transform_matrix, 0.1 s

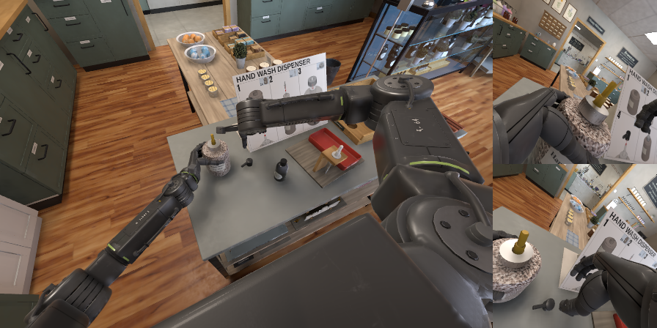R 525 -213 1012, 0 1 -100, 93 -38 0, 42, tips 12 12 105, 20 67 105, 5 67 105, -8 34 56, -18 33 49. L 560 -108 957, 20 -94 -26, -98 -21 0, 81, tips 13 14 101, 18 -90 103, 3 -90 104, -11 -88 103, -24 -87 87. Base. Head -25 54. Camera 119 -32 1483, 53 -25 -81, -42 -91 0
right matrix: 0.378 0.926 0.002 0.525 0.926 -0.378 0.011 -0.213 0.011 -0.002 -1.000 1.012; gripper: 0.042; thumb: 0.012 0.012 0.105; index: 0.020 0.067 0.105; middle: 0.005 0.067 0.105; ring: -0.008 0.034 0.056; little: -0.018 0.033 0.049
left matrix: 0.051 -0.978 0.202 0.560 -0.255 -0.208 -0.944 -0.108 0.966 -0.003 -0.260 0.957; gripper: 0.081; thumb: 0.013 0.014 0.101; index: 0.018 -0.090 0.103; middle: 0.003 -0.090 0.104; ring: -0.011 -0.088 0.103; little: -0.024 -0.087 0.087
base: 0.000 0.000 0.000
head: -0.435 0.943

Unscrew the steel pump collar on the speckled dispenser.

right matrix: 0.496 0.868 0.007 0.532 0.868 -0.496 0.009 -0.190 0.011 0.002 -1.000 1.050; gripper: 0.052; thumb: 0.012 0.007 0.105; index: 0.020 0.071 0.105; middle: 0.005 0.071 0.105; little: -0.018 0.033 0.050
left matrix: 0.054 -0.978 0.200 0.561 -0.255 -0.207 -0.945 -0.109 0.965 0.000 -0.261 0.957; gripper: 0.076; thumb: 0.013 0.008 0.102; index: 0.017 -0.082 0.105; middle: 0.003 -0.087 0.105; ring: -0.011 -0.085 0.103; little: -0.024 -0.087 0.086
